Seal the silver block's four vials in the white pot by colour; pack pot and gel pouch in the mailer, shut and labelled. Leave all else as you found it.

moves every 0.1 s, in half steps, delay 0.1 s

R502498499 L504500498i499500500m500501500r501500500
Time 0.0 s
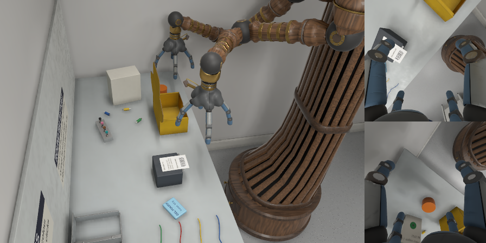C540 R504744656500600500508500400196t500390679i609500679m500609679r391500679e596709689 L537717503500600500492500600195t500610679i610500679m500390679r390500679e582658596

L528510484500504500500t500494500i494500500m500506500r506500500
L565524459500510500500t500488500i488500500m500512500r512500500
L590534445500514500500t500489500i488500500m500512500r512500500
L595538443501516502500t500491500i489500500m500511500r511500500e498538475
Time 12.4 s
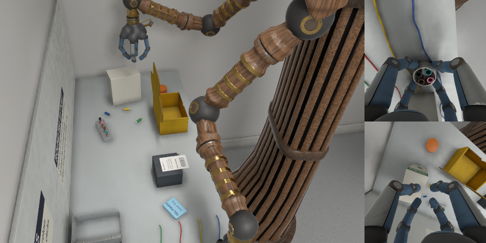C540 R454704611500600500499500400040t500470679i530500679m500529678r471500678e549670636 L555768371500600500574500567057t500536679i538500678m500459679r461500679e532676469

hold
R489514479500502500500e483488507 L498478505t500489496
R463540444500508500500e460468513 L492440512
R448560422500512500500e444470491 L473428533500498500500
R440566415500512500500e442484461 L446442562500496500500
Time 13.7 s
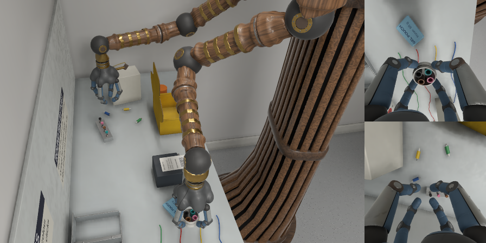C540 R422740565501600500476500403040t500470679i530500679m500529678r471500678e518659610 L520744411500600499568500573057t500536679i539500678m500459679r461500679e517649509

R459546433500510504500 L439492571
R475528456 L435496577500496500500
R494508481 L426498588502494499500
L423496595e505444552
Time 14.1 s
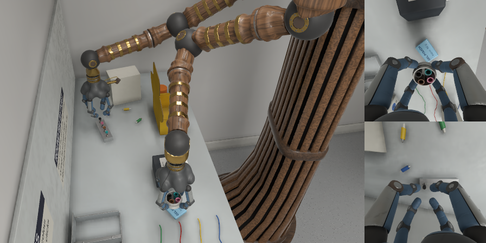C540 R414749554501600500470501405040t500470679i530500679m500529678r471500678e508651592 L505743428500600500565500576057t500536679i539500678m500459679r461500679e518638523

L421496596500496500500e508446549
R503498503 L420498594500494500500e509452542
L420500593501494502500e508456536
L420504593501494502500
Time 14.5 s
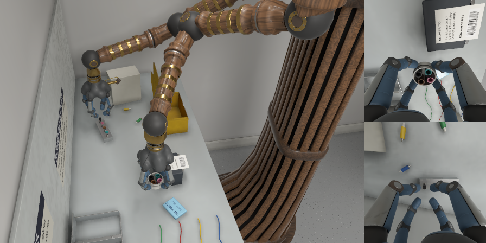C540 R414749554500600500470500405040t500470679i530500679m500529678r471500678e509652592 L489743446501600500563500578057t500536679i539500678m500459679r461500679e521627534

L421508592
L423514591500496500500
L423518591501494502500e500490504
L423524589501494502500e494496496
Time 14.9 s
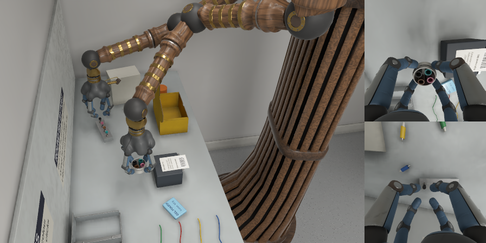C540 R414749554500600500470500404040t500470679i530500679m500529678r471500678e509652592 L469746470501600500559500581057t500536679i539500678m500459679r461500679e523621540

L424530588501494502500e493508490
L424532588501494502500e490518482
L426532588501496502500m499517494r514501495e488524477
L429532584501496502500e485530469
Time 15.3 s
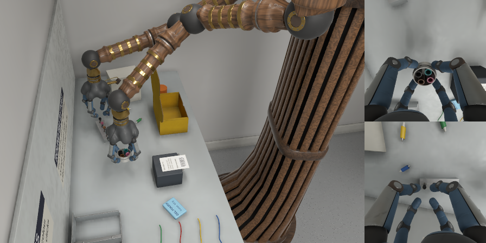C540 R414749554500600500470500405040t500470679i530500679m500529678r471500678e509652592 L451753490501600499555500583057t500536679i539500678m500459679r461500679e522621539

L434536576501494502500e480538458
L456546551e482544453
L481554523e487546453
L497546503503500503500e491538463
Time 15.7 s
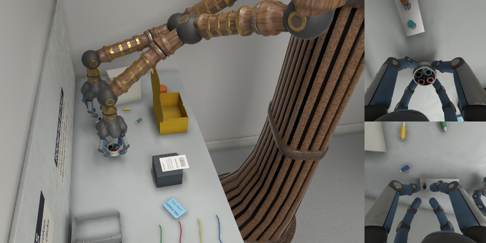C540 R414749554500600500470500405040t500470679i530500679m500529678r471500678e509652592 L439762504501600499553501585057t500536679i538500678m500459679r461500679e520629532

L503530497e493526473
L505514496
hold
hold
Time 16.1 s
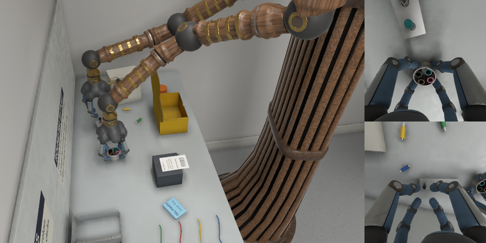C540 R414749554500600500470500405040t500470679i530500679m500529678r471500678e509652592 L439768505500600500553500585057t500536679i538500678m500459679r461500679e519634528

L502498499
hold
R502506499t500504500i495500500m500497501r503500501 Lt500493497i492500497m500510496r509500496
R501530502t500505500m500496501r504500501 Lt500499500i499500500m500502500r502500500
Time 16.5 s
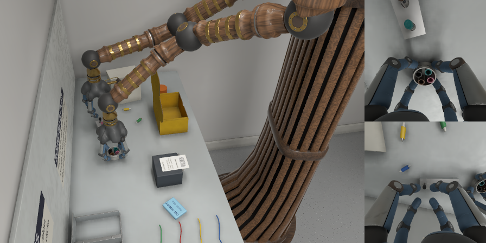C540 R414749554500600500470500405040t500470679i530500679m500529678r471500678e509652592 L439768505500600500553500585057t500536679i538500678m500459679r461500679e519634528

R499548503t500505500i494500500m500495500r505500500 L503496497t500501500i501500500m500499500r499500500
R502548499t500505500i494500500m500494500r506500500 Lt500502500i501500500m500499500r499500500
R504536498t500505500i494500500m500494500r506500500 L501492497t500502500i502500500m500498500r498500500
Rt500505500i494500500m500494500r506500500 L502486499t500502500i502500500m500498500r498500500
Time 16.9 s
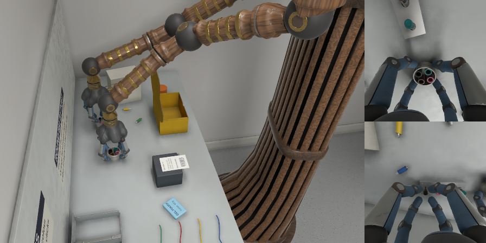C540 R413759554500600500470500404028t500477679i523500679m500524679r476500679e507650585 L439768505500600500553500585062t500538679i540500679m500457679r459500679e519633528

R504498500t500505500i494500499m500494499r506500499 L505470496501500502500t500509500i507500500m500493500r493500500
Rt500505500i494500499m500494499r506500499 L509440490502500506500t500511500i509500500m500492500r491500500
Rt500505500i494500500m500494500r506500500 L514424477507502510500i507500500m500495500r493500500e500442537
Rt500505500i495500500m500495500r505500500 L523434458515504520500
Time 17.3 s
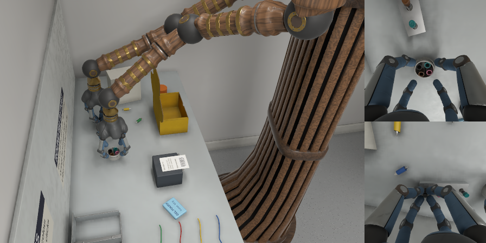C540 R413761554500600500470500405015t500483679i516500679m500517679r483500679e506649582 L439759503497600502553500585078t500548679i547500679m500450679r452500679e520628533

Rt500505500i495500500m500495500r505500500 L531452439520504526500t500501499m500501499
Rt500501499i498500499m500498499r502500499 L535460429521504530500
Rt500503497i494500496m500494496r506500496 L536462426523504534500
Rt500506495i489500493m500490493r511500493 L535464424524504536500
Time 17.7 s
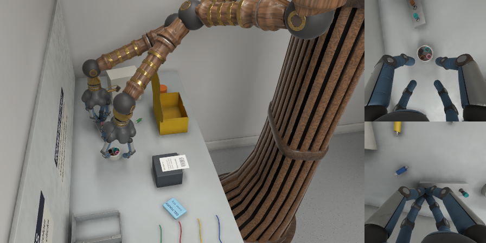C540 R413760554500600500470500404010t500485679i514500680m500514680r485500680e506649582 L445748491476596517556499583079t500550679i550500679m500451679r450500679e521618539

R506496500t500509495i487500492m500487492r513500492 L537464424524506536500
Rt500508496m500489494r512500493 L537462424526506537500
L537462424526506537500e466546436
L537464424526506537500e461548423
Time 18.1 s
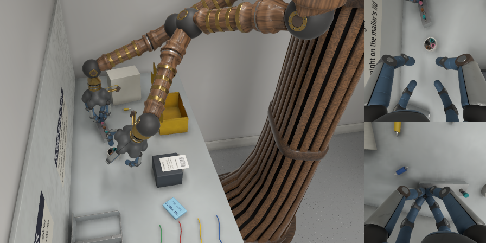C540 R413760554500600500470500405008t500486678i513500679m500513678r486500678e506649582 L452739475453581534559500581079t500550679i550500679m500451679r450500679e519624534

L535464424526506537500e460552410
L535464424526506537500
L533468430526506535500
L525478452518504523500
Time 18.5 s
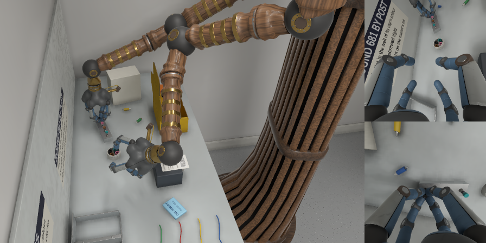C540 R413760554500600500470500405008t500486678i513500679m500513678r486500678e507649583 L458731462437561547562503579079t500550679i550500679m500451679r450500679e511634517

L517488473512502512500
L511492485508502510500
L510492487506502508500
L509492485506502508500
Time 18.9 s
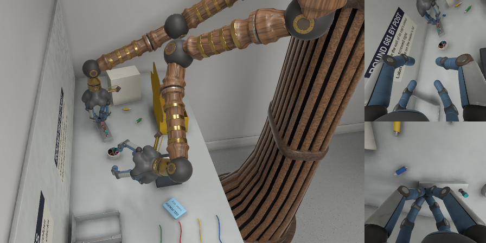C540 R413760554500600500470500405008t500486678i513500679m500513678r486500678e507649583 L461726454430547554563503578079t500550679i550500679m500451679r450500679e509640506

L508492484506502508500
L510494483505500507500e482496462
L512498482507500506500e447454431
L509492485506502508500e424422397
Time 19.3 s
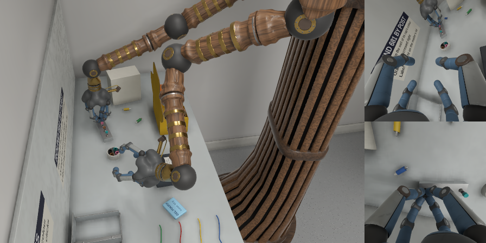C540 R413760554500600500470500404008t500486678i513500679m500513678r486500678e507649583 L463725450428541556563504577079t500550679i550500679m500451679r450500679e507642499

L503488492e444436419
L501492497503502501500e477472466
Le494494492
hold
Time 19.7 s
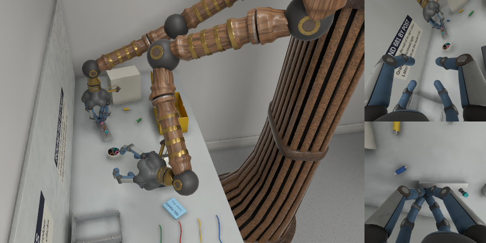C540 R413761554500600500470500405008t500486678i513500679m500513678r486500678e507649583 L464724448427537558563504577079t500550679i550500679m500451679r450500679e496630484

hold
hold
hold
R508496503
hold
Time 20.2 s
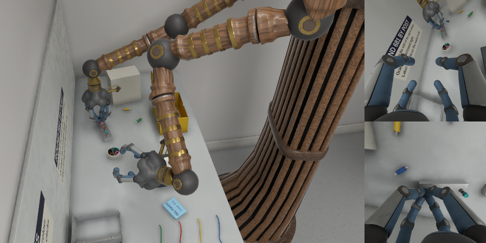C540 R413760554500600500470500405008t500486678i513500679m500513678r486500678e507649583 L464724449428537558564504577079t500550679i550500679m500451679r450500679e496630484

R508496503
hold
hold
R504466500
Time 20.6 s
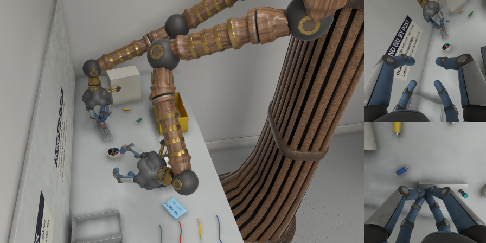C540 R414760554500600500470500404008t500486678i513500679m500513678r486500678e507650584 L464724449428537558564504577079t500550679i550500679m500451679r450500679e496630484

R507434495
R518424471e502502530
R530430442499500498500
R538442415
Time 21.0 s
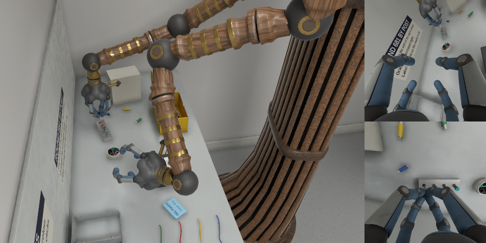C540 R415750551499600500470500405008t500486678i513500679m500513678r486500678e509653592 L464724449428537558564504577079t500550679i550500679m500451679r450500679e496630484

R544456399
R548478388501500497500
R550496386
R548516388
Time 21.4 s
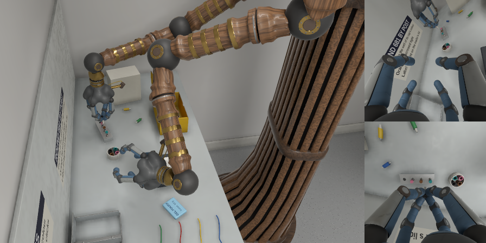C540 R424740531500600500470500405008t500486678i513500679m500513678r486500678e511655587 L464724449428537558564504577079t500550679i550500679m500451679r450500679e496630484

R545532396
R538546421
R527548450
R514530477
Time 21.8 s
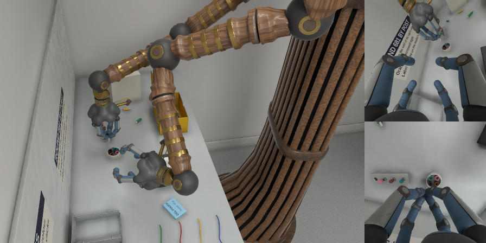C540 R432746510501600501470501405008t500486678i513500679m500513678r486500678e512656573 L464724448428537558564504577079t500550679i550500679m500451679r450500679e496630484

R505508496
hold
hold
hold
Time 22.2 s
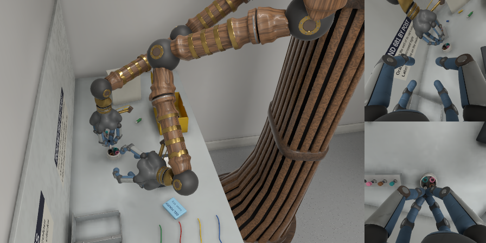C540 R434751505501600500470501405008t500486678i513500679m500513678r486500678e513656569 L464724448428537558564504577079t500550679i550500679m500451679r450500679e496630484

hold
R501498502
hold
R501498502
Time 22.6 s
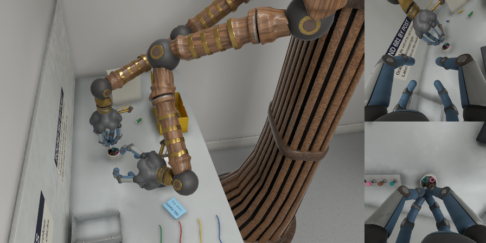C540 R434751505501600500470500405008t500486678i513500679m500513678r486500678e513656569 L464724448428537558564504577079t500550679i550500679m500451679r450500679e496630484

hold
hold
Rr511499494
R503500503
R502506506
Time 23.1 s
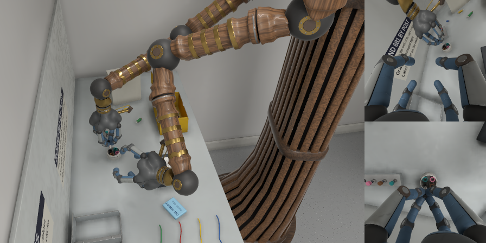C540 R434752505501600500470500405008t500486678i513500679m500513678r486500678e513656569 L464724448428537558564504577079t500550679i550500679m500451679r450500679e496630484

R502514506
R503518503
R503514501
hold
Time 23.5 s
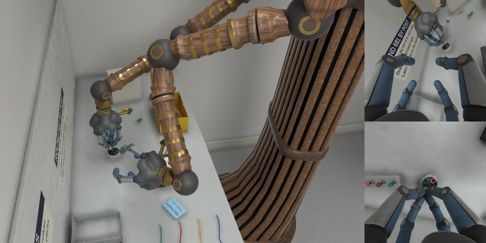C540 R434755505501600500470501405008t500486678i513500679m500513678r486500678e513655568 L464724448428537558564504577079t500550679i550500679m500451679r450500679e496630484

R503498503
hold
hold
hold
R503514503
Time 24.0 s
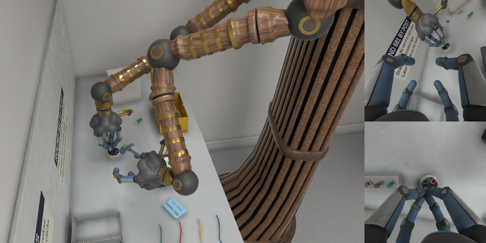C540 R434756505501600500470500405008t500486678i513500679m500513678r486500678e513655567 L464724448428537558564504577079t500550679i550500679m500451679r450500679e496630484

R503528503
R503520501
hold
hold
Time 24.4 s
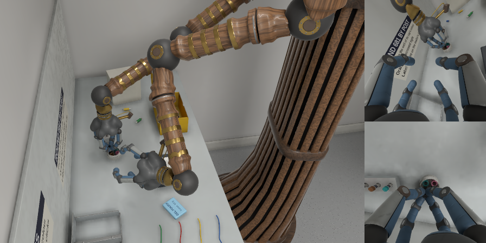C540 R434760505501600500470501405008t500486678i513500679m500513678r486500678e513655564 L464724448428537558564504577079t500550679i550500679m500451679r450500679e496630484

hold
hold
hold
Rt500504498i494499497m500495497r506500497
R503496503t500501500i499500500m500499500r501500500
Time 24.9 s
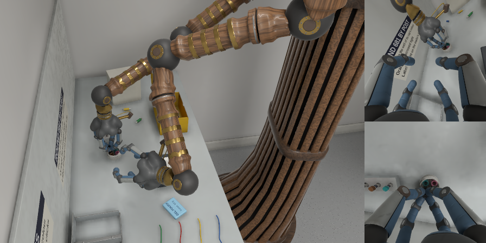C540 R434760505501600500470500405008t500486678i513500679m500513678r486500678e513655564 L464724448428537558564504577079t500550679i550500679m500451679r450500679e496630484

R503494503t500499500i501500500m500501500r499500500
R503492503t500498500i502500500m500502500r498500500
R503486503t500498499i502500499m500502499r498500499
R502474506t500497499i503500499m500503499r497500499e491492510
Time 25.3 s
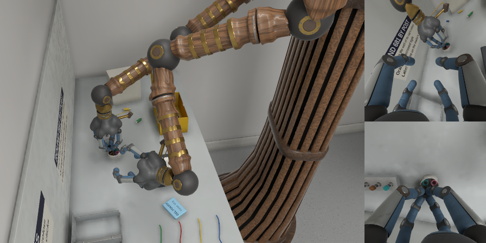C540 R434759505501600500470500405011t500484679i515500679m500515679r485500679e513655565 L464724448428537558564504577079t500550679i550500679m500451679r450500679e496630484

R500450515500502500500t500492500i509500500m500509500r492500500e489494531
R492434532t500487501i514500501m500513501r487500501
R479454568i512500501m500512501
R466484599
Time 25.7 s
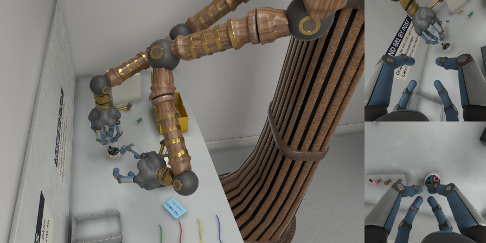C540 R432748510500600500469500405031t500474679i525500679m500524678r476500679e512656573 L464724448428537558564504577079t500550679i550500679m500451679r450500679e496630484

R460500617500502500500i503500500
R459502619
R461502618500502500500
R463500609
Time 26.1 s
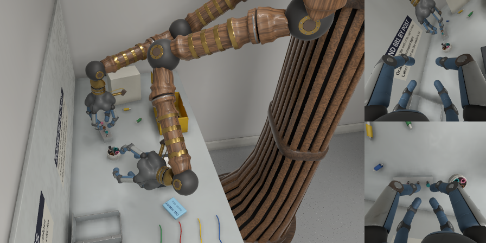C540 R424748532500600500468500405040t500470679i530500679m500529679r471500679e512656585 L464724449428537558564504577079t500550679i550500679m500451679r450500679e496630484

R479500568
R494498522
hold
hold
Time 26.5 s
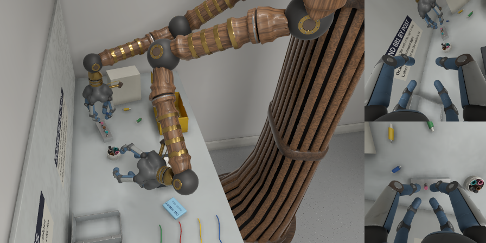C540 R418749547500600500468500405040t500470679i530500679m500530679r471500679e511654590 L464724449428537558564504577079t500550679i550500679m500451679r450500679e496630484

hold
hold
R502522499t500506500i495500500m500495500r506500500
R499546498
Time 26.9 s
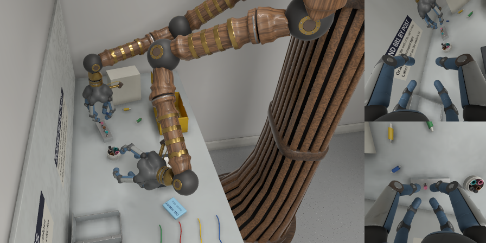C540 R418749547500600500468500405040t500470679i530500679m500530679r471500679e511654590 L464724449428537558564504577079t500550679i550500679m500451679r450500679e496630484

R502552499t500506500i495500500m500495500r506500500
R504542500t500506500i494500500m500495500r506500500
R504522500t500506500i495500500m500495500r506500500
Rt500506500i494500500m500495500r506500500
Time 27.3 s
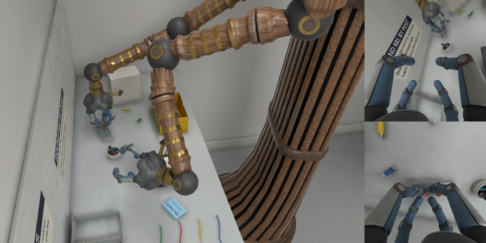C540 R418760546501600500468500405026t500478679i523500679m500524679r478500680e509653582 L463724448428537558564504577079t500550679i550500679m500451679r450500679e496630484

Rt500506500i494500500m500495500r507500499
Rt500506500i494500500m500495500r507500499
Rt500506499i494500499m500494499r507500499
Rt500506500i494500500m500494500r506500500
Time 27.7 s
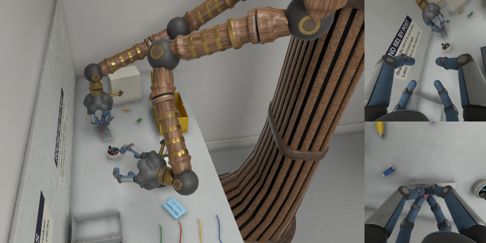C540 R417760546500600500468500405013t500486679i517500680m500518679r485500679e509653582 L464724449428537558564504577079t500550679i550500679m500451679r450500679e496630484

Rt500502500i498500500m500497500r501500500
Rt500503498i494500497m500495497r505500497
Rt500506495i490500493m500491493r510500493
Rt500509494i487500492m500488492r513500492
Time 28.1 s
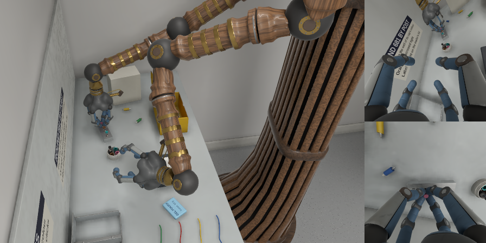C540 R417760546500600500468500405009t500487680i515500680m500516679r487500680e509652582 L464724449428537558564504577079t500550679i550500679m500451679r450500679e496630484

hold
hold
hold
hold
R504468500e496494517
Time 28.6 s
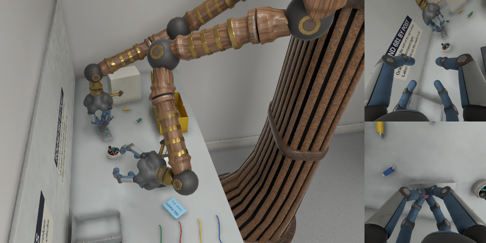C540 R417760546500600500468500405008t500488679i515500679m500515678r488500679e509653582 L464724449428537558564504577079t500550679i550500679m500451679r450500679e496630484

R507438497e500500537
R519426477e506504530
R533430449
R547442426
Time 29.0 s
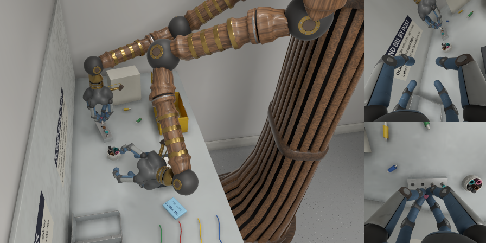C540 R420748542499600500468500405008t500488679i515500679m500515678r488500679e511654589 L464724449428537558564504577079t500550679i550500679m500451679r450500679e496630484

R553454408
R558476400500498500500
R560496396
R559518399
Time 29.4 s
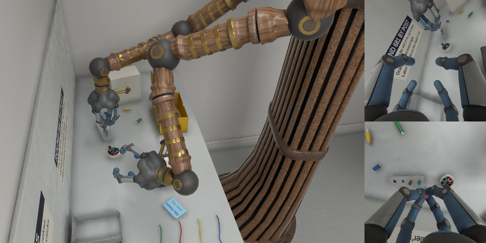C540 R431741522499600500468500405008t500488679i515500679m500515678r488500679e514658587 L464724448428537558564504577079t500550679i550500679m500451679r450500679e496630484

R555534405m500490495
R544546429e502498447
R529548455500498500500
R514530481
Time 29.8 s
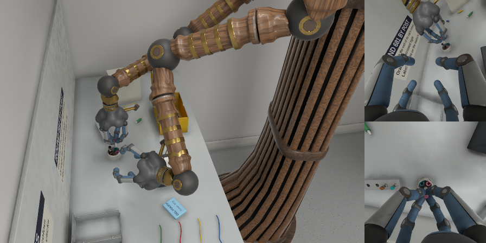C540 R441748505500600501468501405008t500488678i515500679m500515678r488500679e516660576 L464724448428537558564504577079t500550679i550500679m500451679r450500679e496630484

hold
hold
hold
hold
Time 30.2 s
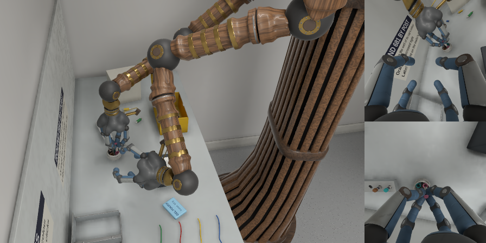C540 R442752502500600501469501405008t500488678i515500679m500516678r488500679e516660573 L464724449428537558564504577079t500550679i550500679m500451679r450500679e496630484

R499504503498500494500
R498510505498500490500
R500514506499500492500
R503518503
